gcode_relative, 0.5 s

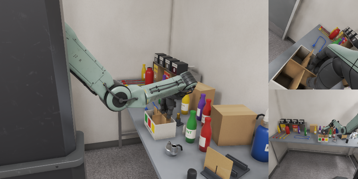R 358 -550 113, 6 1 -100, 100 2 6, 22, tips 19 35 149, 30 76 150, 8 76 150, -14 48 75. Base. Camera -533 -154 590, 92 -22 -33, -23 -97 0

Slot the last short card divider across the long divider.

G91 G1 X-60.5 Y-8.6 Z57.2 A0.3 B0.7 C-10.2 S22.4
M100 (ring) 0.0 0.6 1.5
